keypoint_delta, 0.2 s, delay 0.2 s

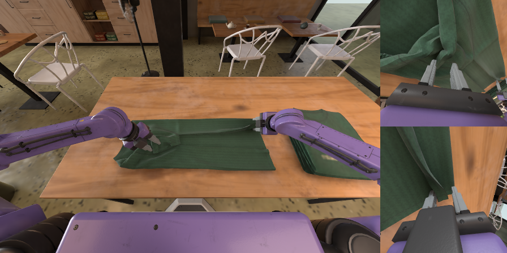R 335 512 381, 0 82 57, 0 -57 82, 40. L -159 490 256, 36 92 13, 77 -37 52, 36. Base. Head 0 54. Camera 542, 0 81 58, 100 0 0

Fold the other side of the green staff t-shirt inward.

R500495504500507489500498506 L504496504504499502489504493
